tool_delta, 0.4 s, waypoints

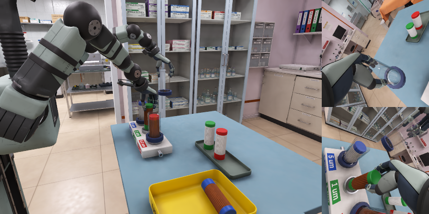R -62 273 838, 1 100 0, 61 0 79, 32, tips 12 17 104, 19 62 106, 3 61 105, -10 55 102. L 17 147 994, 0 100 1, -100 0 -1, 48, tips 12 -11 104, 18 -71 106, 4 -71 105, -11 -64 102. Base. Camera 438, 0 31 95, 100 1 0

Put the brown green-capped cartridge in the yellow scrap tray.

R431533480499506509485t503528491i499482495m500491497r500500500 L500500500499500500485t502472493i499518498m499512498r501502499 B500500500
